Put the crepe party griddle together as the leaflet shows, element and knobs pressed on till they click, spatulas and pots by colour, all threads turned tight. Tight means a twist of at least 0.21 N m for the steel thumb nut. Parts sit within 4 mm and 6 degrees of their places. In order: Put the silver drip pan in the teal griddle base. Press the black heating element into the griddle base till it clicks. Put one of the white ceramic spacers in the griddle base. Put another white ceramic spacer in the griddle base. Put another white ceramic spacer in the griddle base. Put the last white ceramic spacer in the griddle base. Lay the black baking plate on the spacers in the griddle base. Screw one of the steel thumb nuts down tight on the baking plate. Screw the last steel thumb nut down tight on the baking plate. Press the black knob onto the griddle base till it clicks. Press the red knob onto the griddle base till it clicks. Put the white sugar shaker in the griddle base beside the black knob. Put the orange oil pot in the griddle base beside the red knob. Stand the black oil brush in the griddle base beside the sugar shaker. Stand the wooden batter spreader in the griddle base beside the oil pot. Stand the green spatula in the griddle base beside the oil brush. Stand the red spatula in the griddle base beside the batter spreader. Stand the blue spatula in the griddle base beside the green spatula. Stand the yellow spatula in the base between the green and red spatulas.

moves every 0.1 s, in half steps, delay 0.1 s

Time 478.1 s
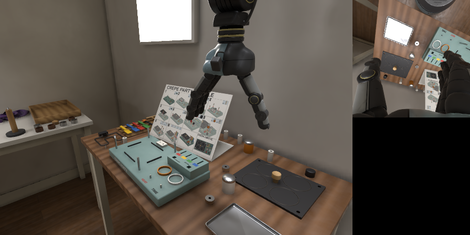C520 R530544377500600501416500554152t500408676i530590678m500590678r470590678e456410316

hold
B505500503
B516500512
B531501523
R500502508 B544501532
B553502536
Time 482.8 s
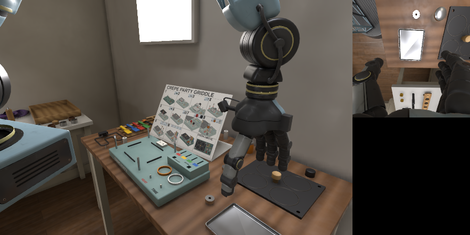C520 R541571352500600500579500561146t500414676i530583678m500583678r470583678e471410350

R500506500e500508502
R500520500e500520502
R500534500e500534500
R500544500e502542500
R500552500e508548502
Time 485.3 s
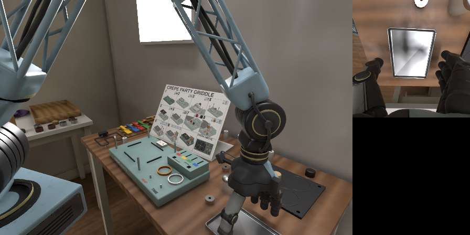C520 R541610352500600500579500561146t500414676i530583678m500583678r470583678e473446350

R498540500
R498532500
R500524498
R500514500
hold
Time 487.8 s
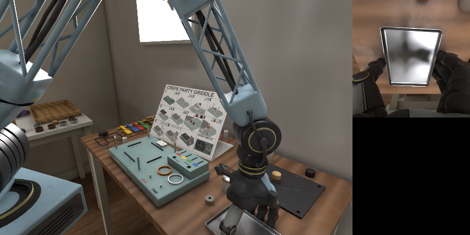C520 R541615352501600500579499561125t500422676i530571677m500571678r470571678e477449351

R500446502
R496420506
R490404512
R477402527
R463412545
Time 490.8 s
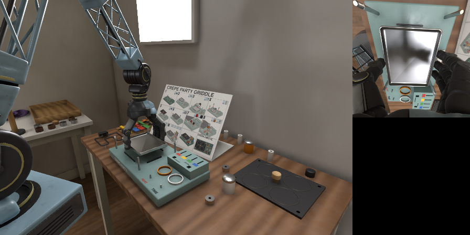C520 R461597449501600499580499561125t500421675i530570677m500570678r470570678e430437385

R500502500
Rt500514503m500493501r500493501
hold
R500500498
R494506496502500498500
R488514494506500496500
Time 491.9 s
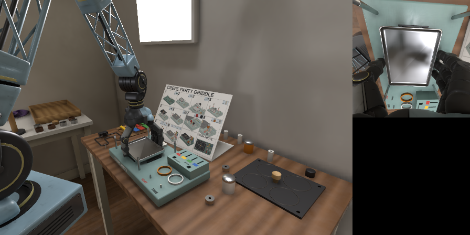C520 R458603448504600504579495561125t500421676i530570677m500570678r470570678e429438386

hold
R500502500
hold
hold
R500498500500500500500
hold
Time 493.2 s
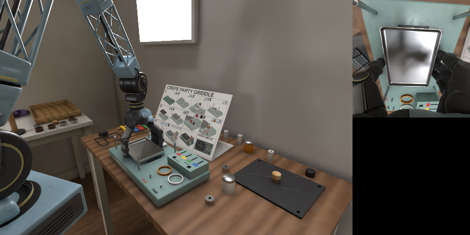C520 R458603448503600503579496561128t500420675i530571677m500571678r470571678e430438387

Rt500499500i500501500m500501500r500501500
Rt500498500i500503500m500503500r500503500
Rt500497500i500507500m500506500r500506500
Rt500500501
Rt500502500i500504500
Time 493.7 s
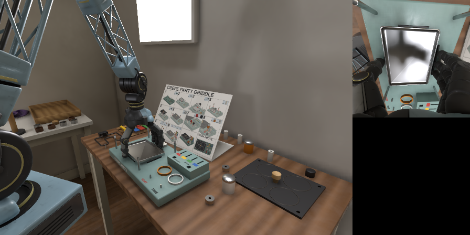C520 R458603448503600504579495561135t500418676i530576678m500576678r470576678e430438387

hold
Rt500502500
Rt500501500i500501500
R504502502
R506502504
R508502506i500502500m500501500
R508502506i500503500m500502500
R508502506500500500500m500504500r500504500
R506500504i500506500
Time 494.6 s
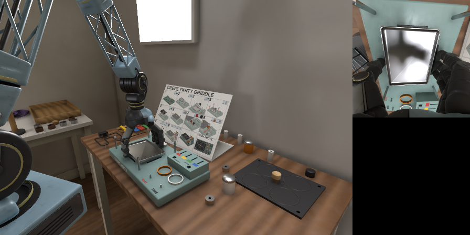C520 R459603449504600504579495561130t500420676i530573679m500573679r470573679e430438387

R502488502t500501500i500507499m500506499r500506499
R500476502i500508499m500507499r500507499
R492464504i500503499m500503499r500503499
R484458512i500499500m500499500r500499500
R488470512
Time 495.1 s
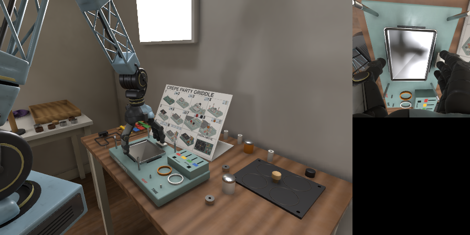C520 R458596450504600504579495560134t500421676i530579678m500579678r470578678e427436382

R496488506i500498500
hold
hold
hold
Rt500498500i500505499m500501500r500505499
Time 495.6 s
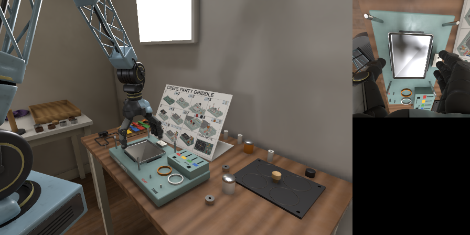C520 R457595451503600504579495561133t500421676i530577678m500577678r470577678e426435382

Rt500494501i500515496m500505500r500515496
Rt500490501i500534488m500510500r500534488
Ri500535486m500511500r500535486
Rt500493500i500532482m500508500r500532482
Rt500495499i500518488r500518488
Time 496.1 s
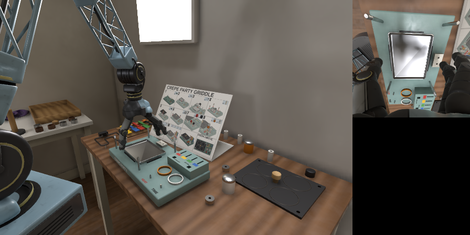C520 R457595451503600504579495561152t500410676i530618662m500590678r470618662e426435382

Ri500509493
Rt500498500i500504497r500504497
R498498500t500502500m500498500
R488482510500490500500t500506500m500495500
R475460523500478500500t500509500m500492500
R461456537500464500500t500510500m500490500
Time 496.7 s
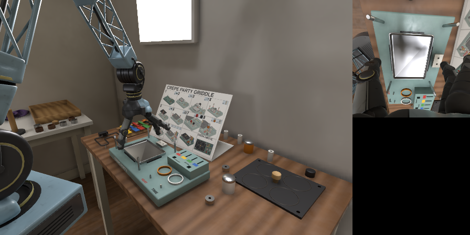C520 R455592452503600504576495565152t500411676i530625657m500587678r470625657e425434379

R451468549500448500500t500511500m500490500
R449482551498440500500t500509500m500489500
R451490547498440500500t500507500m500489500
R455494543500440502500t500506500m500489500
R457494541500438502500t500506500m500489500
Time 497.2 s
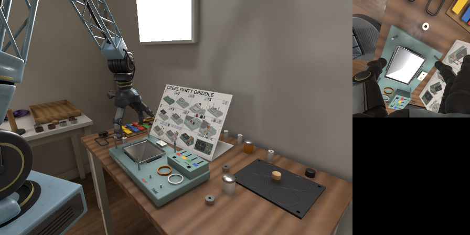C520 R441585466501600504529495595120t500425676i530625657m500569678r470625657e425435382

R459496539500440502500t500507500m500489500
R459498539500440500500t500507499m500489500
R461500537500440500500t500508499m500495500
R463500535500440500500t500508499m500495500
R465500535500440500500t500508500m500497500
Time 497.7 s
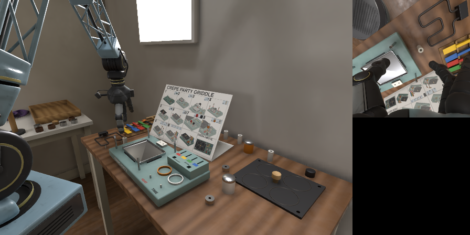C520 R430585476499600504472496596098t500435676i530625657m500557678r470625657e428438388

R465500535500440500500t500509500m500497500
R463500535500440502500t500504500i500498502m500489499r500499501
R463500535500440500500t500498500i500500499m500499500r500499500
R463500535500440500500t500499500i500500499
R463500535500440500500t500503500i500501499
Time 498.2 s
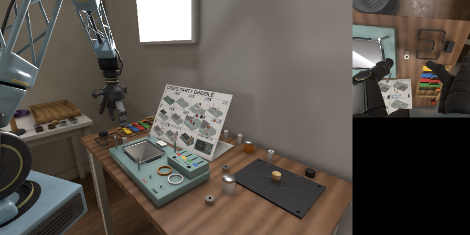C520 R421585485498600502428497569087t500440676i530623658m500550678r470623659e432443395

R465502533500440500500t500505500r500505496
R463502535500440500500r500505496
R459504537500440500500
R459506539500440500500r500503497
R459510539500440500500r500501499
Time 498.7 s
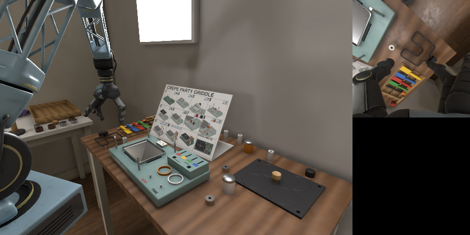C520 R411585495497600500402497518086t500444676i530625657m500553678r470624658e435450404

R459512539500440500500
R457516541502440500500e515540544
R455522541502438500500
R453538543502440500500
R453554543502442500500
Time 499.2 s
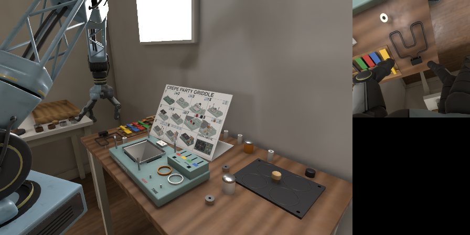C520 R398591507498600499411498455086t500444676i530625657m500553678r470625657e439462417

R465562531502458500500
R482560518502478500500
R492540506502492500500
hold
R502500500500500500500
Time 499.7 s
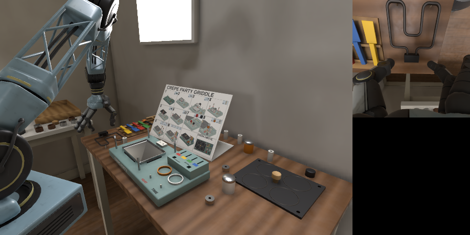C520 R392604512498600499422498437086t500444676i530625657m500553678r470625657e438471426

R502498500
hold
R500500498t500501500m500499500
R498506498t500504500m500496500
R498518498t500508500m500492500
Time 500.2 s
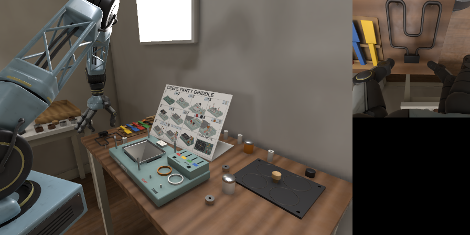C520 R393604511498600499422498437084t500445676i530625657m500552678r470625657e438472426

R498528498t500511500m500489500
R498532498t500512500m500488500
R498532498t500512500m500488500
R500528500t500512500m500488500
R500520500t500512500m500489500
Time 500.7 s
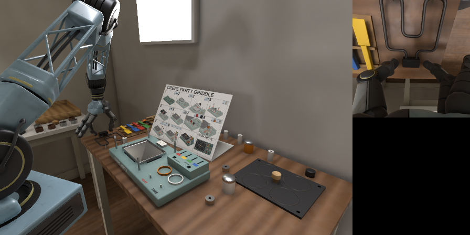C520 R392611511498600499422498437057t500458676i530625657m500538678r470625657e438475429

R500514500t500507499i500498501m500490498r500499501
Rt500518495i500494505m500473491r500495504
Rt500529489i500493506m500456480r500493506
R502502500t500535486i500492506m500450474r500493506
Rt500534486i500492506r500492506
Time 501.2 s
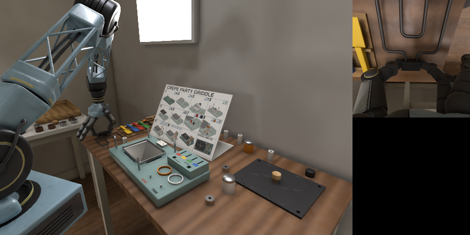C520 R392614511498600499422498437041t500466675i530619661m500530677r470620661e438476430

R500498500t500535486i500492506m500449474r500492506
R500494500i500492505r500492506
R500476498502502500500i500492505r500492505
R502452498502506500500t500534487i500492505r500492505
R512422494500516500500i500492505m500450475
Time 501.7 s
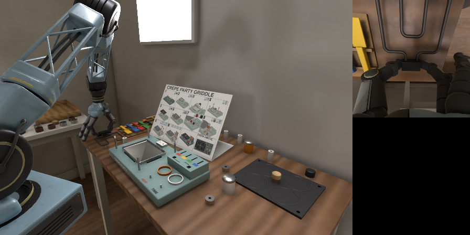C520 R392611511498600500421498438041t500467675i530607670m500530677r470608670e438473427

R524402487498528500500i500492505r500493504
R549400471498538500500i500492504
R573414458500546500500
R591440446498552500500t500533487r500497501
R603460440498556500500i500497501r500497501
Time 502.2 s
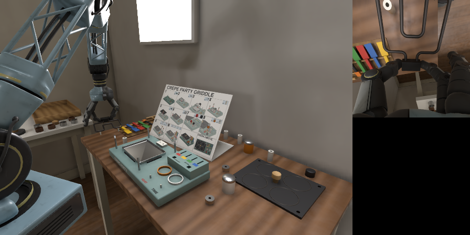C520 R405587504498600501406498467041t500467675i530597675m500530677r470600674e440456409

R607478439498560500500
R610488437498562500500r500496501e519466438
R609496439498562500500
R610500437498562500500
R610500437498560500500
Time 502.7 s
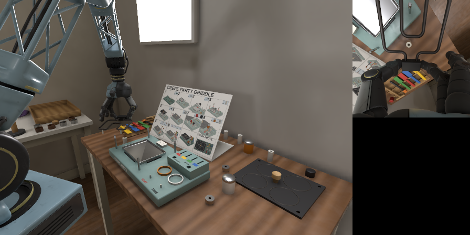C520 R437583485498600501404498529041t500467675i530594676m500530677r470595676e444445392

R610500437498558500500
R610506437498554500500
R610510437498550500500
R603524440500544498500
R597536444500538498500
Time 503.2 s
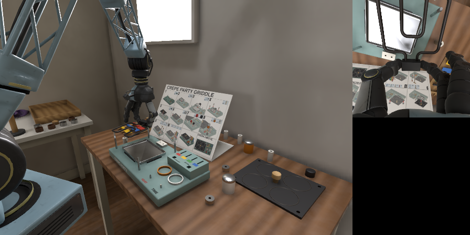C520 R467586468498600502430497572041t500467675i530594676m500530677r470594676e448442382

R569542460498524500500
R539542479498510500500
R514534492
R506522496500502498500
hold
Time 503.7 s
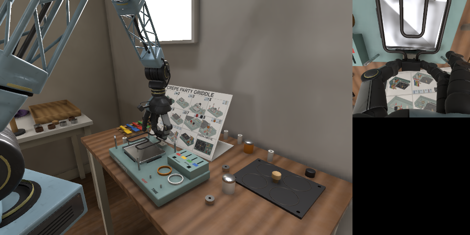C520 R477596462498600501439498580041t500467675i530594676m500530677r470594676e454445383

R500502498
hold
hold
R502508502498498504500
R502516506498498506500
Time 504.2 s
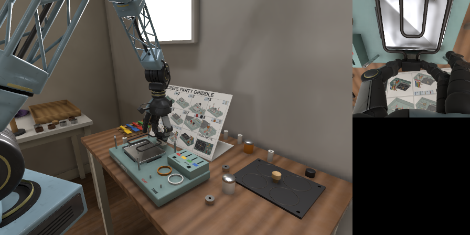C520 R477597462498600501440498580041t500467675i530594676m500530677r470594676e454446384

R502518504
R500514502500500502500
R498510500
R502510500
R500508500
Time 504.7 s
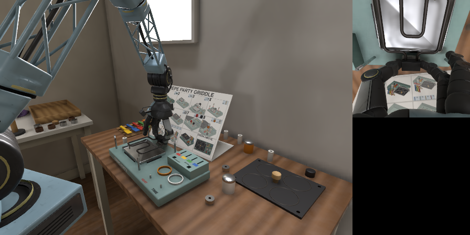C520 R478601463496600501439497579041t500467675i530594676m500530677r470594676e457448386

R500504500
R500502500
hold
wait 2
R500502500t500534486m500449474
R500506500
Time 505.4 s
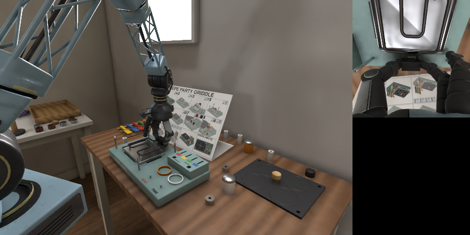C520 R478602463496600501439497579041t500467675i530594676m500530677r470594676e458449387

R500512500
R500516500
R500520500
R500524500
R500526500
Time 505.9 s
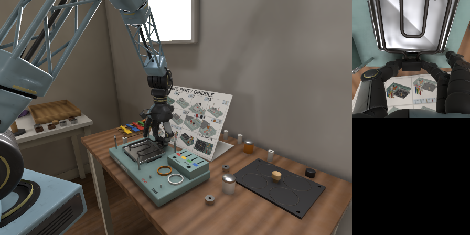C520 R478603463496600501439497579040t500467674i530594676m500531677r470594676e458449387

R500528500
hold
hold
R500520500
R500512500
R500504500
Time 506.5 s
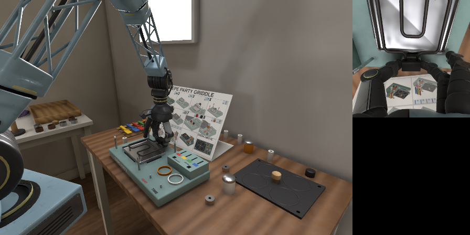C520 R478603463496600501439497579040t500467674i530594676m500531677r470594676e458449387

R500496500
R500496500
R500496500
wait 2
R500498500t500518495m500472491
Rt500501500m500499500
Rt500499500m500500501
R500498500m500501500
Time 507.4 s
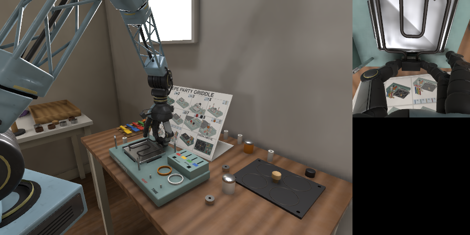C520 R478603463496600501439497579043t500465675i530594676m500532678r470594676e458449387

R500494500t500500499
R500490500t500499499i500502499m500500499r500502499
R500482500t500496500i500504498m500504499r500504498
R500472498t500492501i500515492m500508500r500516492
R506454492500498500500t500492501i500520489m500508500r500520489
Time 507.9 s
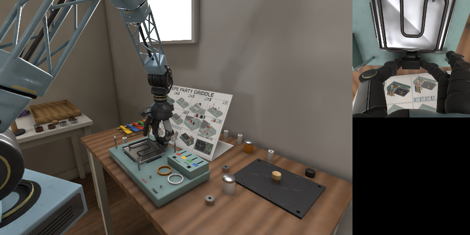C520 R478599463496600501439497579052t500461675i530599674m500536677r470599674e456447385

R516438484500496500500t500496501i500520488m500505501
R539432463500492500500i500516488m500501500r500514490
R563436439500486500500i500510492r500511492
R580452424502482500500i500507494
R586470418502482498500r500505496
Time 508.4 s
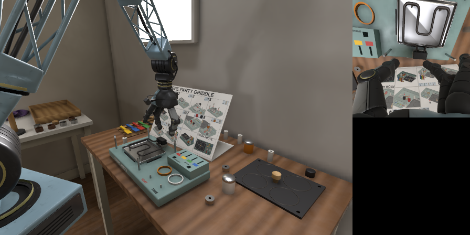C520 R490582451496600502431496573060t500457676i530623659m500541678r470622659e454440369

R590486416500480498500
R592496416500478498500
R598500422502476498500
R604500430502476498500
R611500443502476498500e555520463
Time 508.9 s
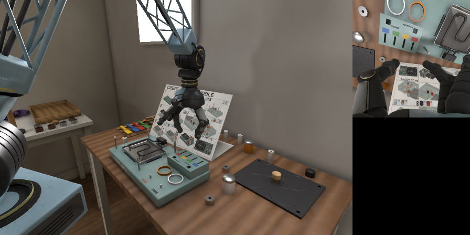C520 R516580429497600503417496556060t500457676i530624657m500541678r470625657e461440357

R617502457500474498500e563530469
R621502475502474496500
R622502493502476496500
R624500509502476498500
R621502523502476498500
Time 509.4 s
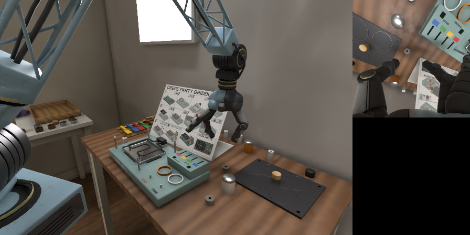C520 R546580423498600504407496537060t500457676i530624657m500541678r470625657e481451351

R619504535502476496500
R617506543504478496500
R613514547504480498500
R609526545502482498500
R597546542502484496500
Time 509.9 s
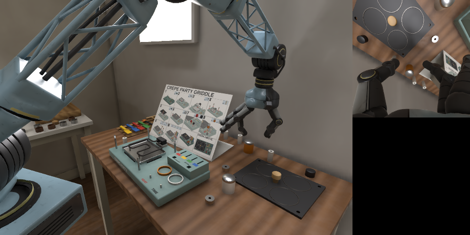C520 R578583433497600506401496516060t500457676i530624657m500541678r470625657e502474358

R583566536502488496500
R555572525502492496500
R526566515
R506538508
R500512504502500498500
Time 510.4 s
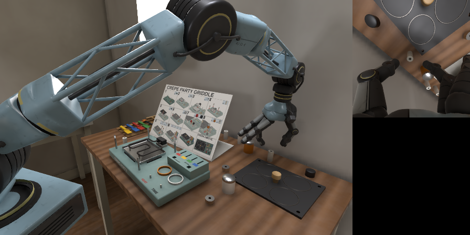C520 R594599439497600507400497508060t500457676i530624657m500541678r470625657e511493365

hold
R498498500
hold
hold
hold
